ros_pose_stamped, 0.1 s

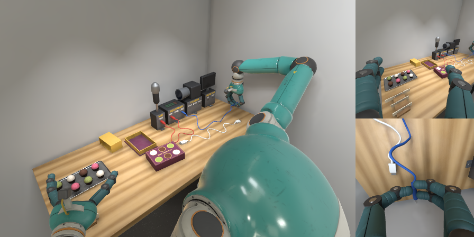R 357 -596 82, 3 -12 -99, 95 -30 7, 3, tips 0 -12 129, 12 6 131, -12 10 131. L 358 301 257, 77 -63 -7, -64 -77 -8, 126, tips 0 75 145, 12 -74 147, -12 -74 147. Base. Camera -73 439 669, 54 -65 -53, -78 -63 -2
right_pose: {position: {x: 0.3575, y: -0.5962, z: 0.0816}, orientation: {x: 0.806, y: 0.588, z: -0.024, w: 0.059}}
right_gripper: {position: 0.0027}
right_thumb: {thumb_x: 0.0000, thumb_y: -0.0119, thumb_z: 0.1289}
right_index: {index_x: 0.0115, index_y: 0.0058, index_z: 0.1308}
right_middle: {middle_x: -0.0115, middle_y: 0.0101, middle_z: 0.1305}
left_pose: {position: {x: 0.3583, y: 0.3008, z: 0.2568}, orientation: {x: 0.678, y: -0.275, z: 0.650, w: 0.205}}
left_gripper: {position: 0.1261}
left_thumb: {thumb_x: 0.0000, thumb_y: 0.0751, thumb_z: 0.1454}
left_index: {index_x: 0.0115, index_y: -0.0741, index_z: 0.1465}
left_middle: {middle_x: -0.0115, middle_y: -0.0741, middle_z: 0.1465}
base: {forward: 0.0000, left: 0.0000, turn_left: 0.000}

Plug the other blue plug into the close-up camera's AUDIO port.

right_pose: {position: {x: 0.3625, y: -0.5872, z: 0.1190}, orientation: {x: 0.771, y: 0.618, z: -0.013, w: 0.156}}
right_gripper: {position: 0.0000}
right_thumb: {thumb_x: 0.0000, thumb_y: -0.0016, thumb_z: 0.1223}
right_index: {index_x: 0.0115, index_y: -0.0039, index_z: 0.1248}
right_middle: {middle_x: -0.0115, middle_y: 0.0007, middle_z: 0.1248}
left_pose: {position: {x: 0.3579, y: 0.3011, z: 0.2568}, orientation: {x: 0.678, y: -0.275, z: 0.651, w: 0.205}}
base: {forward: -0.0002, left: -0.0001, turn_left: 0.000}
